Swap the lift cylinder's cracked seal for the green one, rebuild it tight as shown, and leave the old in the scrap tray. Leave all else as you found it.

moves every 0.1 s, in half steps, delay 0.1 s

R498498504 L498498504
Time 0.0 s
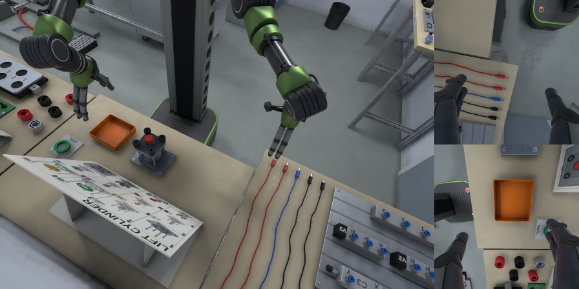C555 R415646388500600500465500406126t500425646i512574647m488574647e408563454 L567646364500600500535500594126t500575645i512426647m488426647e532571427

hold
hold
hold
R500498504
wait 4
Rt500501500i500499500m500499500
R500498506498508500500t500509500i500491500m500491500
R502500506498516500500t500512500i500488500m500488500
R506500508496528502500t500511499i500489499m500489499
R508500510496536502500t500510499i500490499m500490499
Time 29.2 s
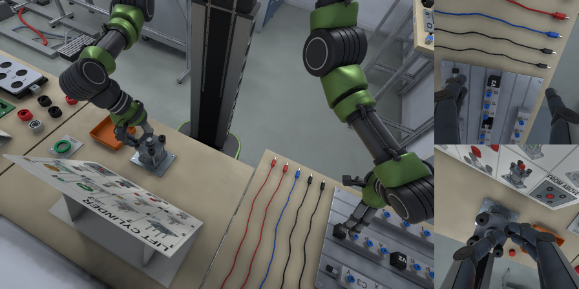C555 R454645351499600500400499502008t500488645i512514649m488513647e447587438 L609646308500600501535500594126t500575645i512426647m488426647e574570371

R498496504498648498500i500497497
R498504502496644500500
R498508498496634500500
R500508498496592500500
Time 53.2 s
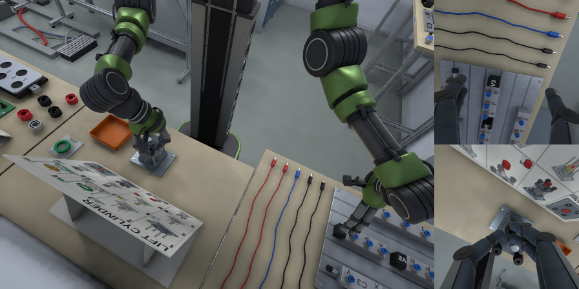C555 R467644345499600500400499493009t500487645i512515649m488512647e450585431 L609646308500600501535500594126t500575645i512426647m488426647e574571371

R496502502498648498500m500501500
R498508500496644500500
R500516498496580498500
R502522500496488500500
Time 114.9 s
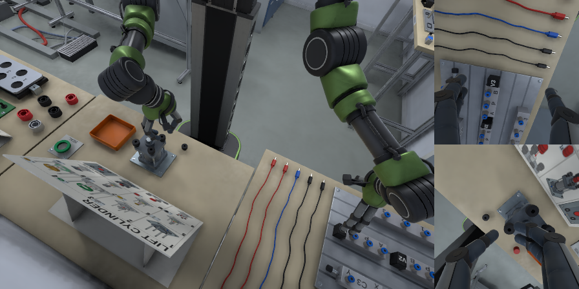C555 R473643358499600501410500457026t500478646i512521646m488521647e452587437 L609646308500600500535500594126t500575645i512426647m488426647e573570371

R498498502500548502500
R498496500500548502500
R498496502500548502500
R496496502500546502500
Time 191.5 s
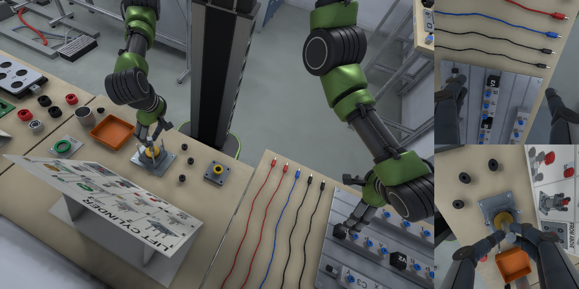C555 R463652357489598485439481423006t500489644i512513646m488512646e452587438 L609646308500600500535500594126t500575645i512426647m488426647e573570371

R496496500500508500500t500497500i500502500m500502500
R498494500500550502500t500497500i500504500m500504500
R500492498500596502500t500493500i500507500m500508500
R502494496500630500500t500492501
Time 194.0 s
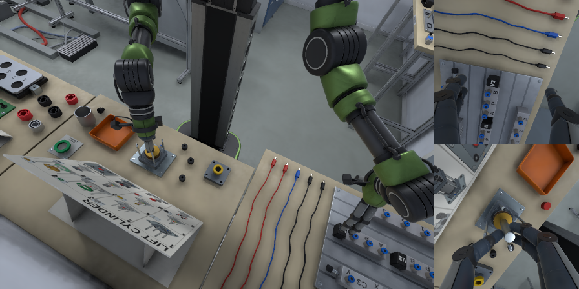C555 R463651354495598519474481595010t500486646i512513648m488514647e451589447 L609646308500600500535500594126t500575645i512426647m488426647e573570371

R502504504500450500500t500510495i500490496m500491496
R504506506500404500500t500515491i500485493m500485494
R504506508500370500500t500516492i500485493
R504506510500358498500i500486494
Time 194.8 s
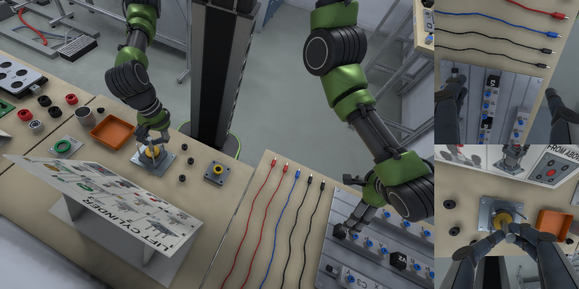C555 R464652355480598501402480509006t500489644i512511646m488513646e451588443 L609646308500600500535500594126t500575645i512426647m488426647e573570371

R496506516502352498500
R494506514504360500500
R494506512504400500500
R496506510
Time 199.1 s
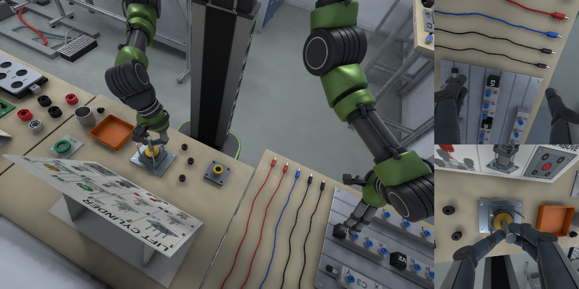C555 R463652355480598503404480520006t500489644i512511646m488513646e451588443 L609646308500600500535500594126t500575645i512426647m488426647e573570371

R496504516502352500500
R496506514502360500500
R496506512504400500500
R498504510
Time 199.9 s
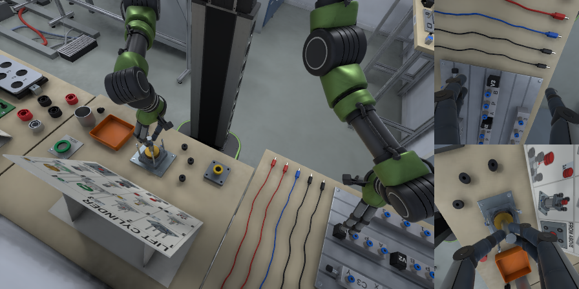C555 R463652357489598484439481423006t500489644i512511646m488514646e452587438 L609646308500600500535500594126t500575645i512426647m488426647e573570371

R496502504t500507497i500494498m500492497
R494500500t500501500i500499500m500499500
R494498500t500499500i500502500m500501500
R496496500500510500500t500498500i500503500m500503500
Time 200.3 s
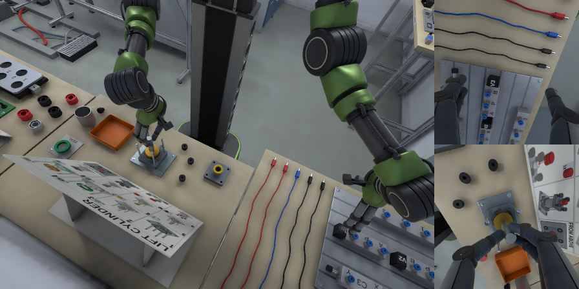C555 R463651357489598485439481423008t500488644i512511646m488514646e452587438 L609646308500600500535500594126t500575645i512426647m488426647e573570371

R498496500500550502500t500497500i500504500m500504500
R500494498500596502500t500493500i500508500m500506500
R502494496500630500500t500491500i500508500
R502496496498644500500m500503500
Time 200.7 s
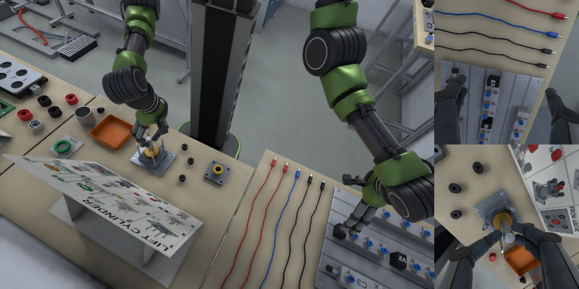C555 R463651356483598490417480448019t500482645i512517646m488520647e452587438 L609646308500600500535500594126t500575645i512426647m488426647e573570371

R500496496498648498500t500497501
R498498498498648498500t500499501
R498498496498648498500
R496500496498646500500
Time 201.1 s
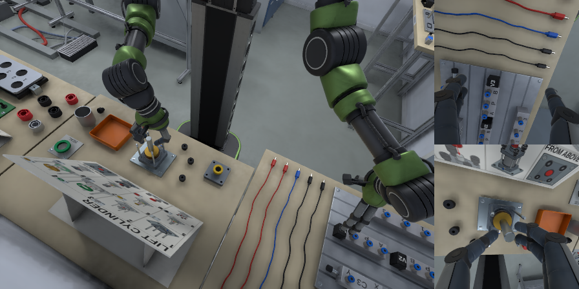C555 R463650355481598506407480530027t500477645i512522646m488521647e451588443 L609646308500600500535500594126t500575645i512426647m488426647e573570371

R496500498498646500500i500500501
R494498498498638500500
R498498498498598500500
R498498500498552500500
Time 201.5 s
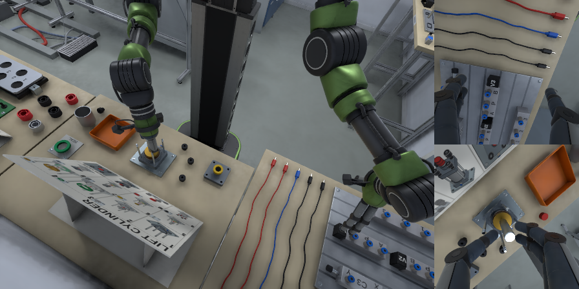C555 R462651355492598518461480590027t500477646i512522647m488521647e451589446 L609646308500600500535500594126t500575645i512426647m488426647e573570371

R500500502498518500500
hold
hold
hold
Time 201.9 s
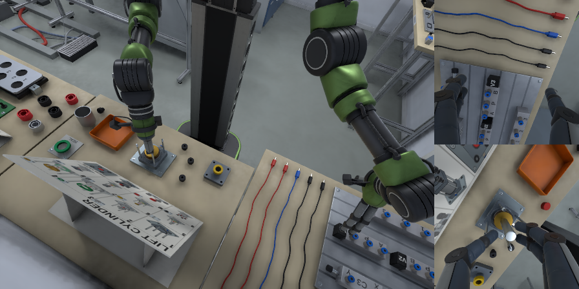C555 R462651354495598519474481595027t500477646i512522647m488521647e451589447 L609646308500600500535500594126t500575645i512426647m488426647e573570371

R498498504t500505500i500494500m500495500
R496500504
Rt500505500i500494500m500495500
Rt500505500i500494500m500495500
Rt500505500i500494500m500495500
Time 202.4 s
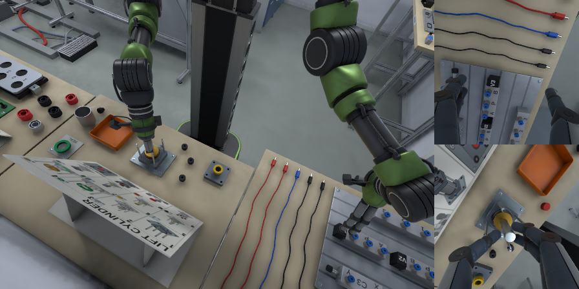C555 R462651354495598519474481595016t500482646i512516647m488517647e451589447 L609646308500600500535500594126t500575645i512426647m488426647e573570371

Rt500505500i500494500m500495500
Rt500505500i500499499m500500499
R500500502500492500500t500504498i500496498m500496498
R502504504500452500500t500510495i500490496m500491496
R504506506500404500500t500516492i500485494m500485495
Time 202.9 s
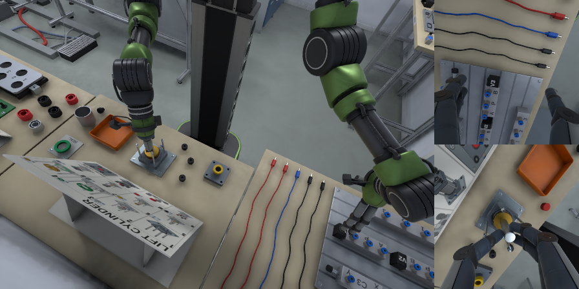C555 R462651354494598519473481594010t500487646i512513647m488515647e451589447 L609646308500600500535500594126t500575645i512426647m488426647e573570371

R504506508500370500500t500516492i500485494m500485495
R504506508500354498500
R504506510500350498500m500486494
R502506510500350498500
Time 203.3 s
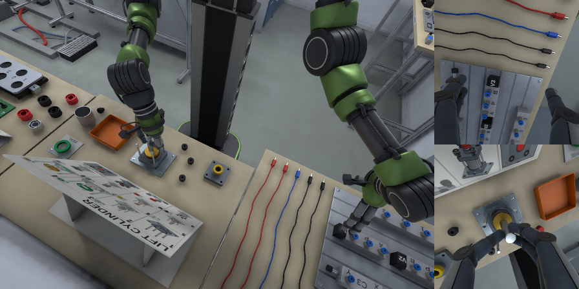C555 R463651355483598512421480558006t500488644i512510647m488513646e451589445 L609646308500600500535500594126t500575645i512426647m488426647e573570371

R500506512500350498500
R498506512502358498500
R498500510502398498500
R498494506
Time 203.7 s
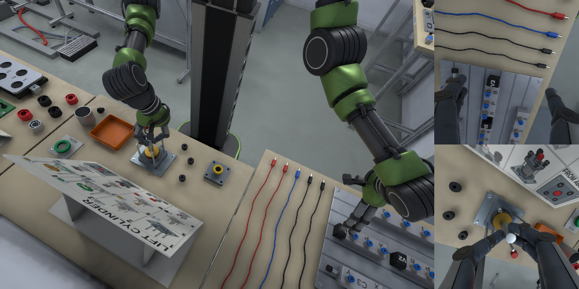C555 R463651356481598494405480477006t500489644i512510646m488513646e451588441 L609646308500600500535500594126t500575645i512426647m488426647e573570371

R496490504
R496488504502496500500
R498484504
R500484504
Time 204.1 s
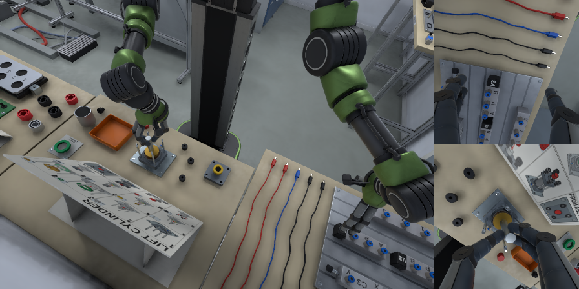C555 R463650356483598491413481455006t500488644i512510646m488513646e451587440 L609646308500600500535500594126t500575645i512426647m488426647e573570371

hold
R498492502
R498496502
hold
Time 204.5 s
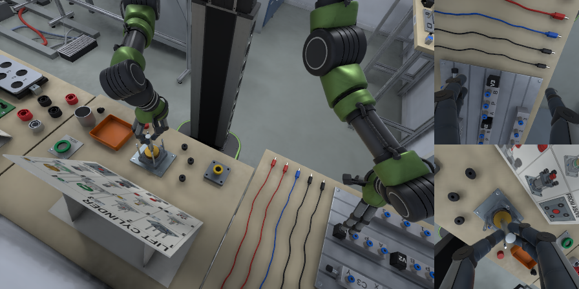C555 R463649356483598491413481455006t500488644i512510646m488513646e451587440 L609646308500600500535500594126t500575645i512426647m488426647e573570371

hold
R500490504
R500480502500502500500
R508456498500512500500
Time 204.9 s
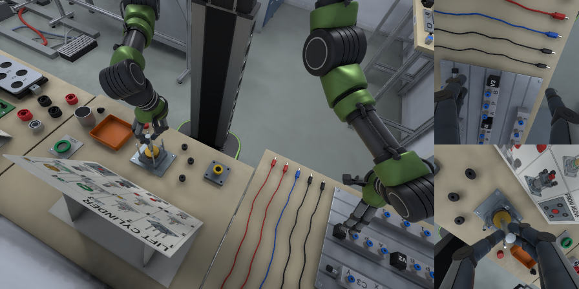C555 R463648356483598491413481455006t500488644i512510646m488513646e451587440 L609646308500600500535500594126t500575645i512426647m488426647e573570371

R518438490500524500500
R536438476500536500500
R552452465500544500500
R567476455500548500500
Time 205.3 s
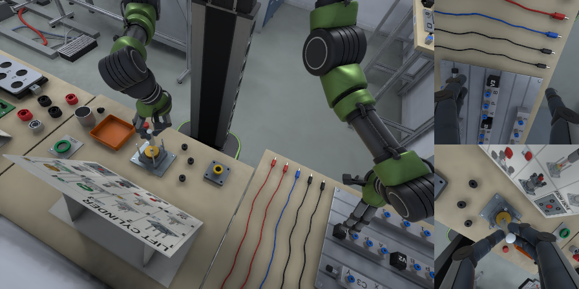C555 R467639354482598494407481468006t500488644i512510646m488513646e452587438 L609646308500600500535500594126t500575645i512426647m488426647e573570371

R575496451500548500500
R579516447500548500500
R583528445498548500500
R583542445498548498500
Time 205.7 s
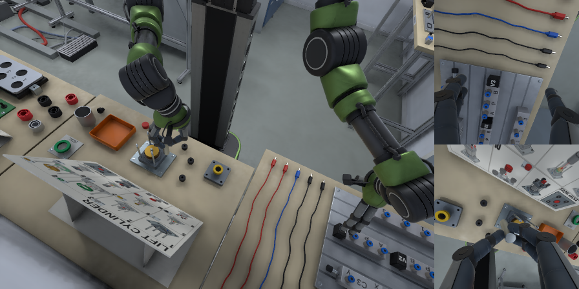C555 R479639344480598500402480496006t500488644i512510646m488513646e456584430 L609646308500600500535500594126t500575645i512426647m488426647e573570371

R581554447498548498500
R575568451498548498500
R567580455498548500500
R552588467496544500500
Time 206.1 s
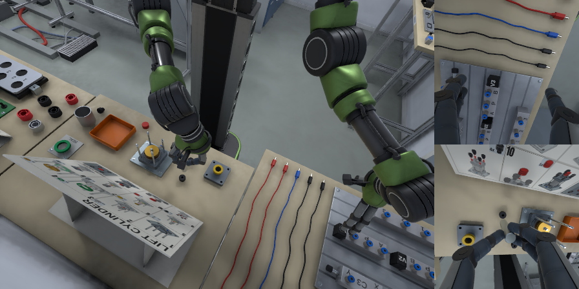C555 R493649335481598506405480524006t500488644i512510646m488513646e462579420 L609646308500600500535500594126t500575645i512426647m488426647e573571371

R536586476496538500500
R518570490496524498500
R504548498
R498526504498504500500
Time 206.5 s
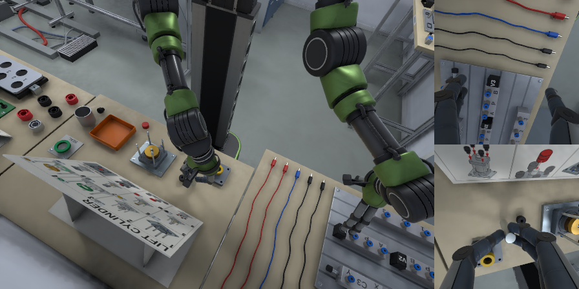C555 R500663331483598509412480543006t500488644i512510646m488513646e468571410 L609646308500600500535500594126t500575645i512426647m488426647e573571371

hold
hold
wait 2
Rt500507497i500493497m500492497
Rt500500501i500499500m500499500
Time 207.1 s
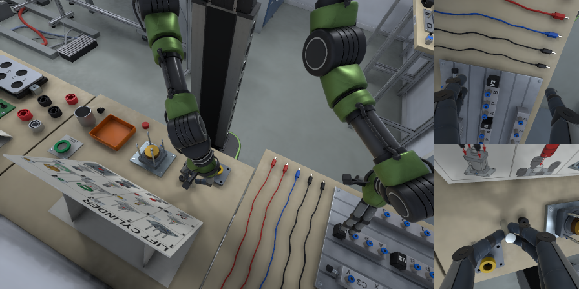C555 R500665331483598509412481544006t500488644i512510646m488513646e469570408 L609646308500600500535500594126t500575645i512426647m488426647e573571371

R498494504t500499500i500502500m500502500
R498488504t500498499i500503500m500503500
R498472504t500497499i500504500m500504500
R496452504500500498500t500492500i500511500m500508500
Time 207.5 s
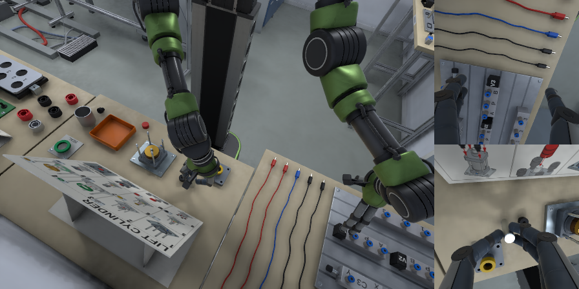C555 R500665331483598509412481544011t500486645i512512647m488516646e468570409 L609646308500600500535500594126t500575645i512426647m488426647e573571371

R482436514498500496500t500483501i500518500m500515500
R460426528496500494500t500481501i500520500m500518500
R431430547496500492500m500513500
R407440563496500490500
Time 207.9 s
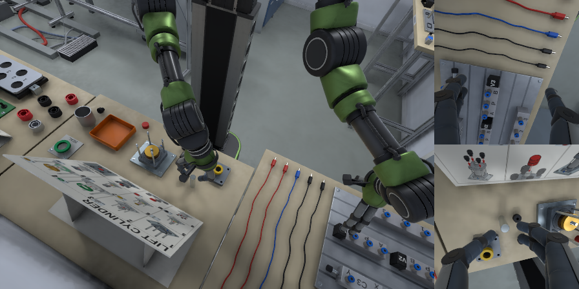C555 R497656332485599507412483544041t500470645i512528647m488529647e465576416 L609646308500600500535500594126t500575645i512426647m488426647e573571371

R393456573496500490500t500497500
R387468577496500490500
R385482577496500492500
R389494575496500492500
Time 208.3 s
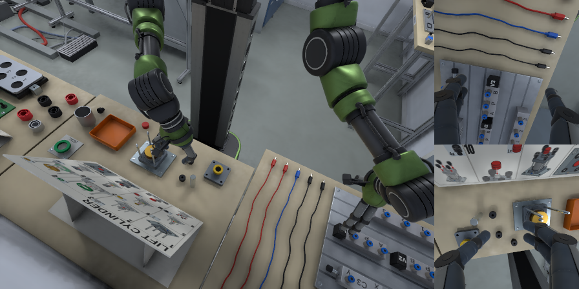C555 R481647343491600504411490545055t500464645i512535647m488536646e455585434 L609646308500600500535500594126t500575645i512426647m488426647e573571371

R405510563496500490500
R427526549498500492500
R456546529498500494500
R480562516
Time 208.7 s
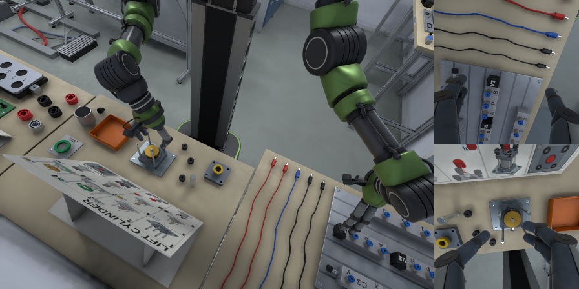C555 R464648354497600502411496545055t500463645i512536647m488536646e450589447 L609646308500600500535500594126t500575645i512426647m488426647e574570371

R494572506
R498574504
R500564502
R498550504
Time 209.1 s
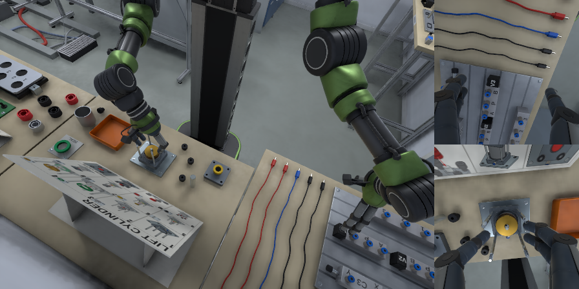C555 R462659355498600502411497545055t500463645i512536647m488536646e449589448 L609646308500600500535500594126t500575645i512426647m488426647e574570371

R498530502
hold
hold
hold
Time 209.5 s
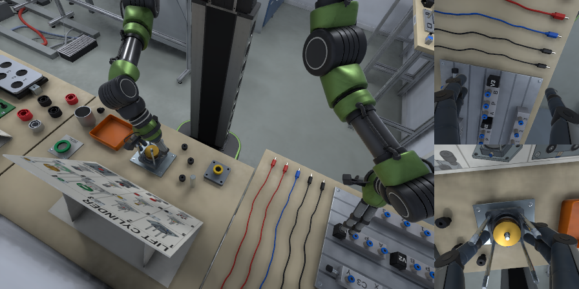C555 R462666355498600501411497545055t500463645i512536647m488536646e449589447 L609646308500600500535500594126t500575645i512426647m488426647e573570371

R500500504t500504500i500496500m500496500
R502500504t500512500i500488500m500488500
Rt500505500i500496500m500496500
Rt500504499i500496499m500497499
Rt500507498i500495498m500494498
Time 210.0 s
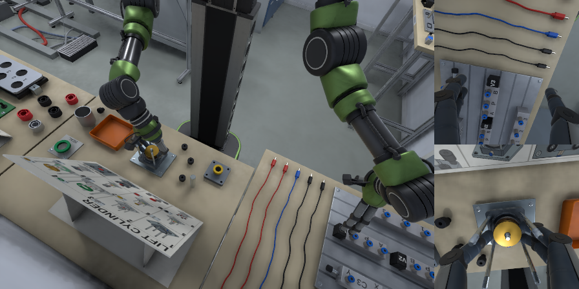C555 R462666355498600501411497545042t500470646i512529647m488530647e449589447 L609646308500600500535500594126t500575645i512426647m488426647e573570371

Rt500511497i500491498m500491498
hold
R498494502m500491499
R498478502
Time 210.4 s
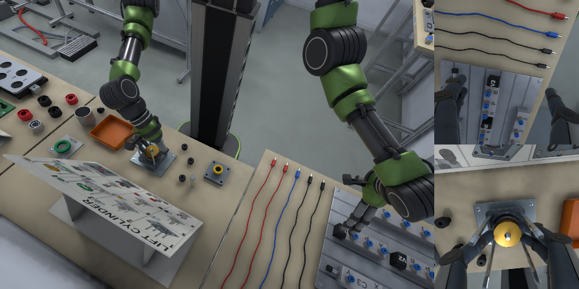C555 R462666355498600501411497545040t500472645i512528646m488529646e449589447 L609646308500600500535500594126t500575645i512426647m488426647e573570371

R498460502
R500442502
R500430502
R500426502
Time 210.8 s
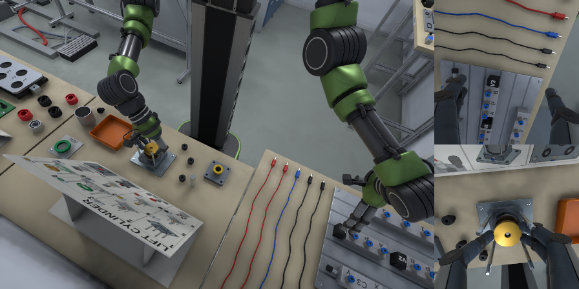C555 R462661355498600501411498545040t500471645i512528646m488529647e449589448 L609646308500600500535500594126t500575645i512426647m488426647e573570371

R502428502
R518440500
R540454494
R572470487
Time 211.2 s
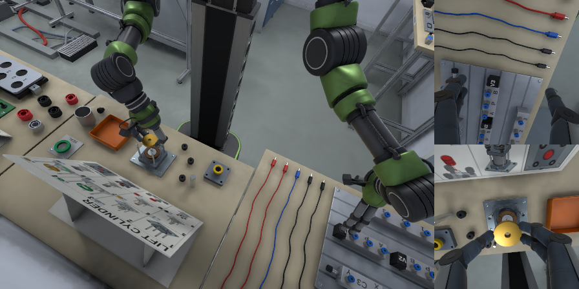C555 R463649355498600501411498545040t500471645i512528646m488529647e449589449 L609646308500600500535500594126t500575645i512426647m488426647e573570371

R600484481
R618496479
R624504478
R624512480
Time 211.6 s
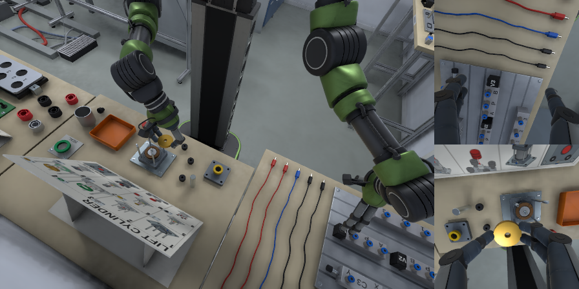C555 R478646352497600501411497545040t500471645i512528646m488529647e452589445 L609646308500600500535500594126t500575645i512426647m488426647e574570371

R624518480
R622524479
R620532479
R612544481
